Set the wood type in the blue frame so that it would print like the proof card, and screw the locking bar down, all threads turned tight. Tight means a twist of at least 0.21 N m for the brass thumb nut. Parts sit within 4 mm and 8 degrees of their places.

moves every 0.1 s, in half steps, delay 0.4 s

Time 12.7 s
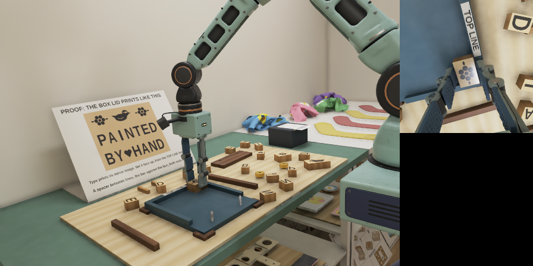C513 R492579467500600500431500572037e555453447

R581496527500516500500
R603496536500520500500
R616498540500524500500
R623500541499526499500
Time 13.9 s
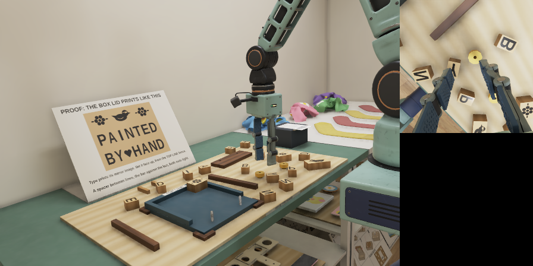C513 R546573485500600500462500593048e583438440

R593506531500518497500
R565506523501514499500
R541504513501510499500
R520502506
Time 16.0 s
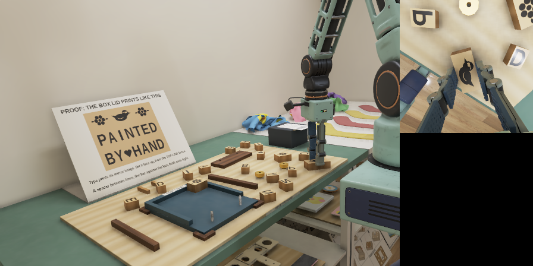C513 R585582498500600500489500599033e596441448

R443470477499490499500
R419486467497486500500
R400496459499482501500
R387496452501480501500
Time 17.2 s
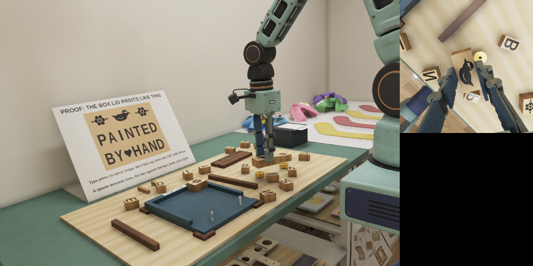C513 R535570478501600501458500591033e581438437

R383504450500478503500
R384504452500480503500
R393504455500480503500
R411506462500484503500
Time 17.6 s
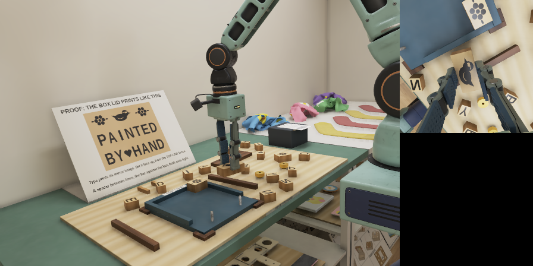C513 R509570467501600500444501583033e569443440

R439504473500490503500
R460502483500492503500
R482502493
hold
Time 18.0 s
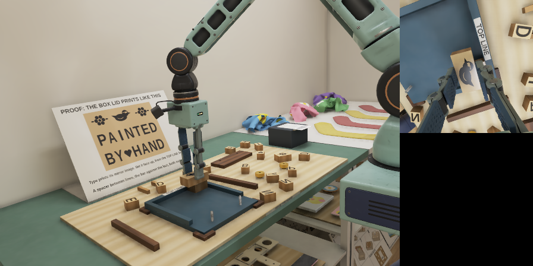C513 R486571458501600500433501574033e555450442

hold
hold
R500514503
R500528503
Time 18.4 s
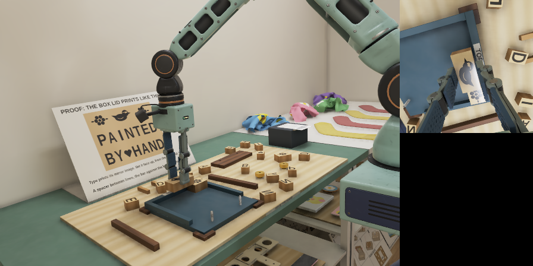C513 R481572455500600500430500571033e552452442

R500530503
R500524503
R501518504
R501514504
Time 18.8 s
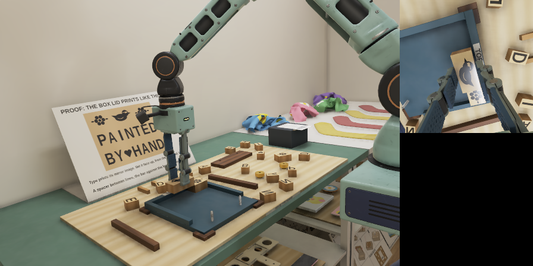C513 R481574456500600500430500571033e552453442

R500506503
hold
hold
R500502500500500500510
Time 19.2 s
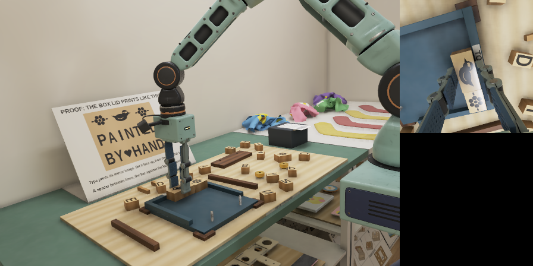C513 R481579457500600500430500571033e549455444

R500502500500500500504
R500498500
R500480500
R503466503
R513468510500502500500
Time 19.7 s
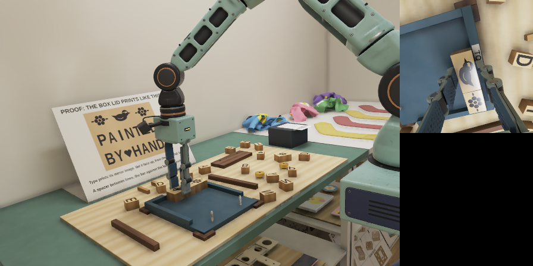C513 R481579457500600500430500572036e549455444

R527480521500506500511
R549490541500510500500
R573496557499512499500
R592498572499514499500
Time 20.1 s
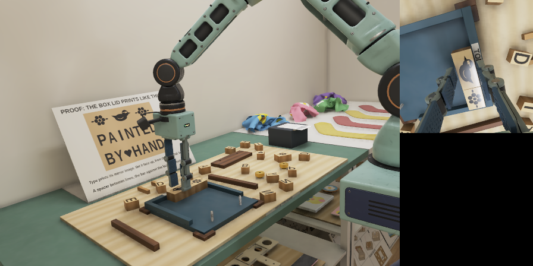C513 R482575457500600500430500572037e552453443

R605498582500516500500
R609500586500518500500
R609500586500518500500
R607502585500518497500
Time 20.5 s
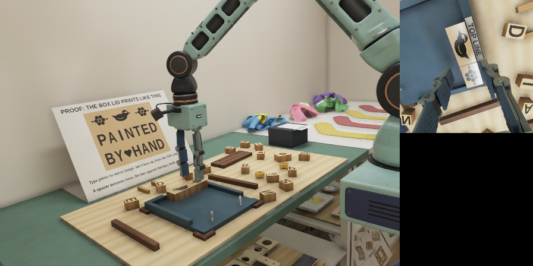C513 R494573467500600500436500577048e561448445

R609502584500518497500
R610504585501518499500
R609504586501518499500
R609506586501518499500
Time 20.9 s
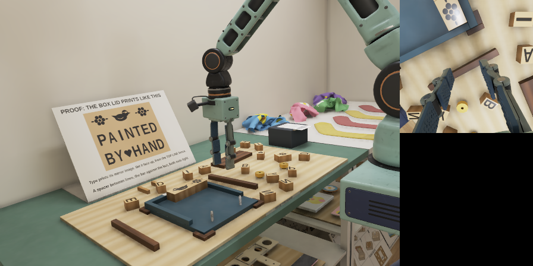C513 R515573483499600500445500584048e571445448

R607506585500518500500
R597506575500516500500
R583506564501514499500
R559506545500510497500
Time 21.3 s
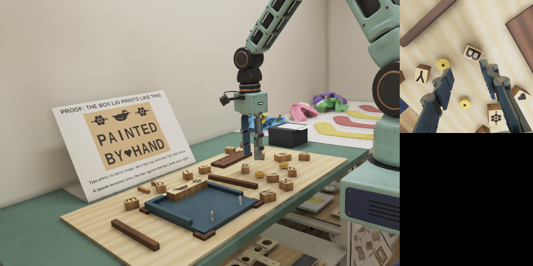C513 R542573504500600500459500591048e584445454

R537504528501506499500
R517504514
hold
hold
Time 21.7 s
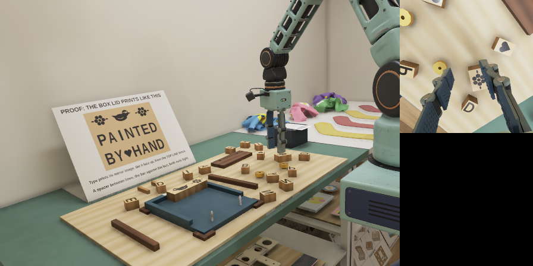C513 R560575517499600500469500595048e590447458

hold
hold
hold
R497516506
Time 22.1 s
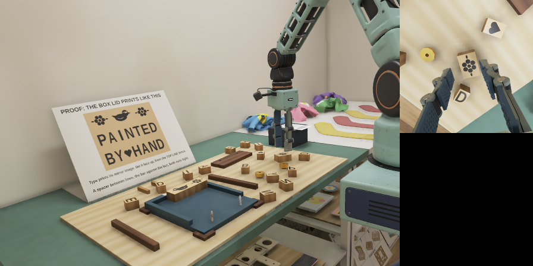C513 R565575521500600500471500596048e591448460

R497530508
R497534506
R499524501500502500480
R500514500
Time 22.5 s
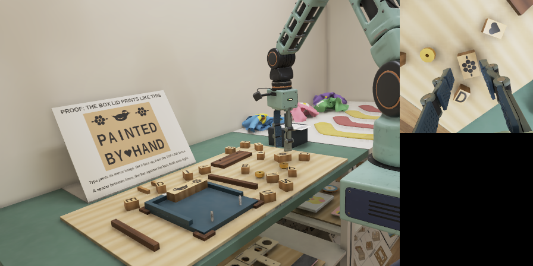C513 R565576521500600500471500596048e591448460

hold
hold
R500496500
R500478500
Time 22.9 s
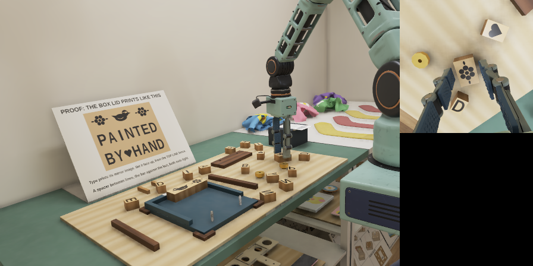C513 R565582522500600500472500596036e590451464

R499458499500500500493
R489450489500498500500
R473454479500496500500
R449470457499492499504
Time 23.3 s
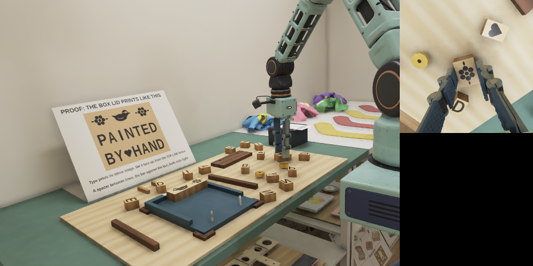C513 R565581522500600500472500596033e590451464

R428486439499488499500
R410494426500486500500
R400496416499486501500
R391498411499484501500
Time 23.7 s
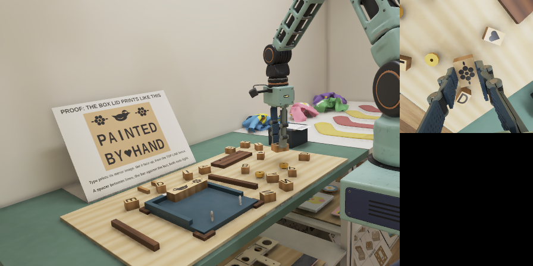C513 R561571519500600500470499595033e590447458

R390498409500484500500
R393498409500484500500
R394498411499484501500
R393500412499484501500
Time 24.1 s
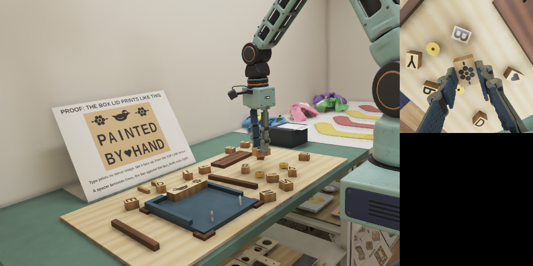C513 R540570503500600500460500592033e583444451

R393500409499484501500
R394502411499484501500
R391502411499484501500
R393504409499484501500
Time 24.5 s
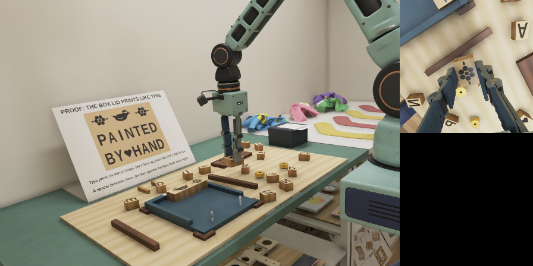C513 R514570481501600500448500585033e571444445

R397504414500484503500
R407504421500486503500
R422504433499490501500
R441504452499492501500
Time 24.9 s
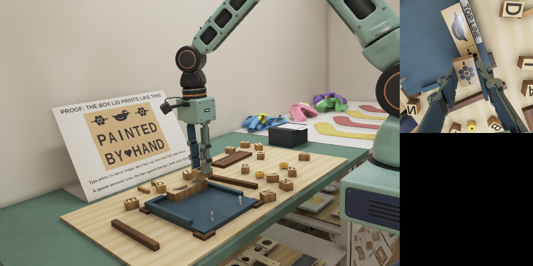C513 R490570461501600500438501578033e558449443

R465504473500494503500
R483502486
hold
R500500500500500500500
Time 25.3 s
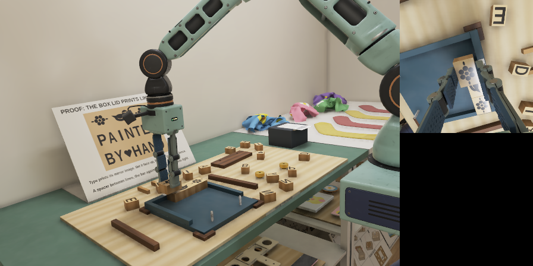C513 R474571448501600500432501573033e548454440

hold
R500502500
R499512501
R499520504
R501518504
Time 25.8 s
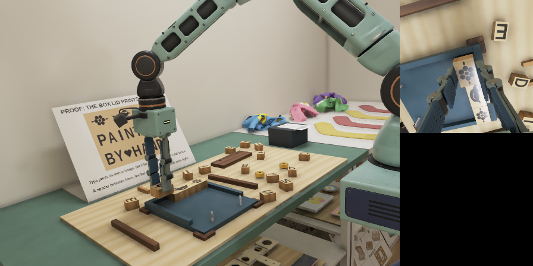C513 R470572445500600500430500572033e545456439

R504512504
R503512503
R501518501
R499518501
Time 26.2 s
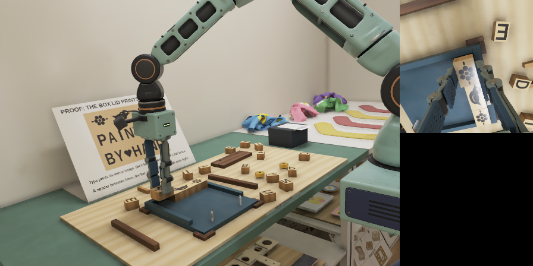C513 R470574446500600500430500572033e544457439

R499516501
hold
R500502500
hold
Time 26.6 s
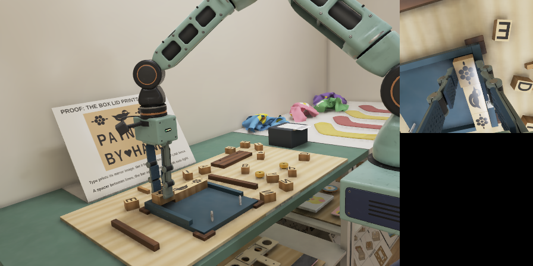C513 R471577446500600500430500572033e543458440

hold
R500502500500500500510
R500502500500500500504
R500500500
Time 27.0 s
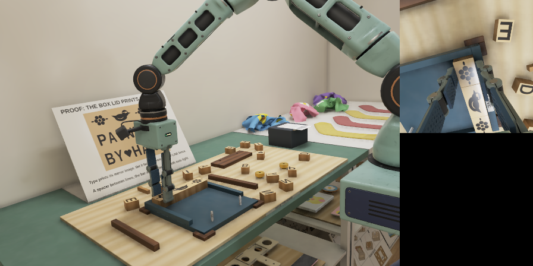C513 R470579447500600500430500572033e542459440

hold
R500490500
R500472500
R497466497500494500500
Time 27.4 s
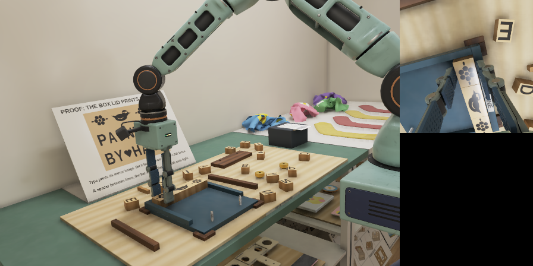C513 R470579447500600500430500572037e542459440

R494474489500482500500
R487486476500464500491
R479492462500444500500
R470498448500424500500
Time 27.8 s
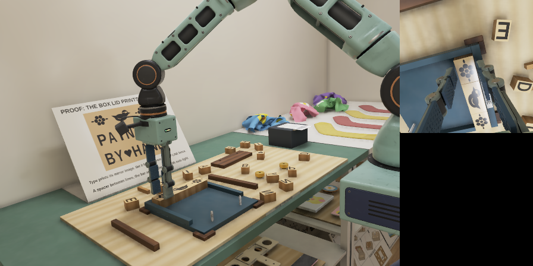C513 R470575446500600500429500570037e544457440

R466502438501410499500
R463504435500402500500
R465506433500400500500
R466508438500404500500
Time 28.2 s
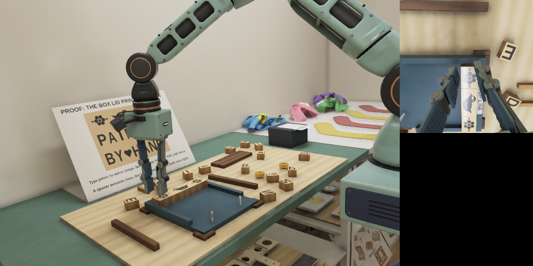C513 R467572440500600500410500544028e543458440

R469508443500416500500
R476508456499434501500
R484506470500456503500
R492504483500474503500
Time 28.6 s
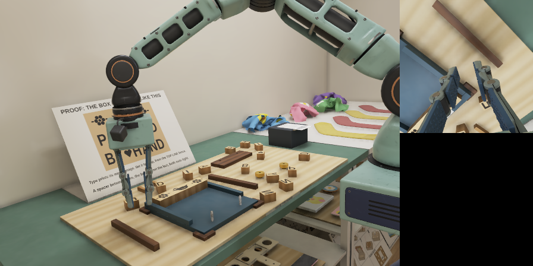C513 R459573426500600500404500472028e537464439

hold
R500502500
hold
R500500500
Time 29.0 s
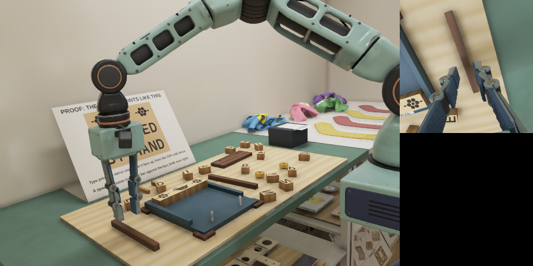C513 R454575418500600500425500434028e532470438

R500514503
R503542506500498500500
R503554506
R500542503
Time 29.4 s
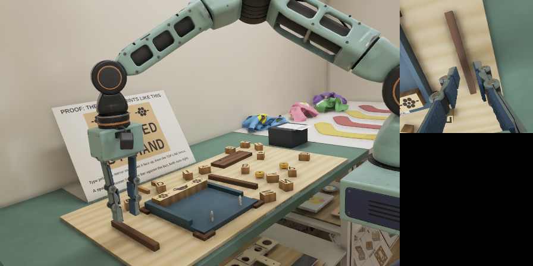C513 R454575417500600500427500432028e532470439

R500524500500500500481
hold
hold
hold
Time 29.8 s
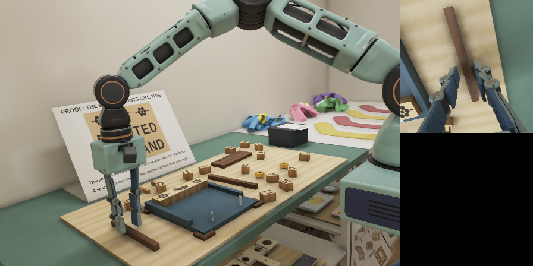C513 R454584418500600500427500432028e529474439

hold
R500500500500500500494
R500492500
R500476500
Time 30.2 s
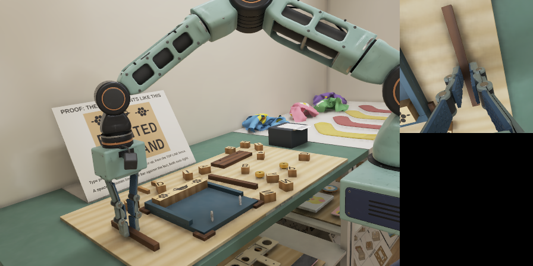C513 R454585418500600500427500431013e529474439

R500462500
R500454500
R506462506499506499500
R514472514500518500500
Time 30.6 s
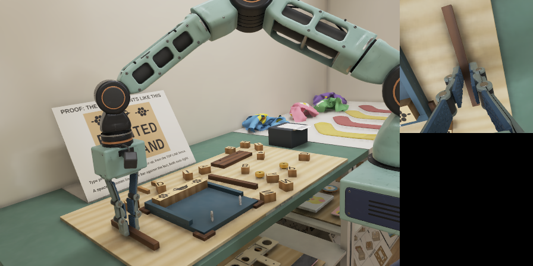C513 R454583418500600500427500431013e530473439

R531482528500536500500e527474513
R548488545500556500500
R562494562499576499500
R575496572499592499500
